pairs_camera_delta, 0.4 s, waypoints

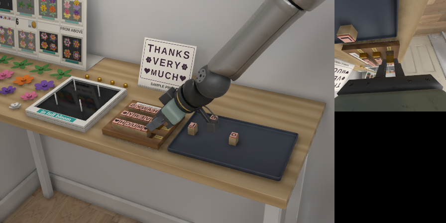R -32 29 1136, -60 43 68, -46 50 -73, 21. Base. Camera 705, -4 -84 -55

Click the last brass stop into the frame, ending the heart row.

position x=+0 y=+8 z=+5 rotation rx=-0.1 ry=-0.1 rz=+0.1 grip=-20 | base forward=+0 left=+0 turn_left=+0.0
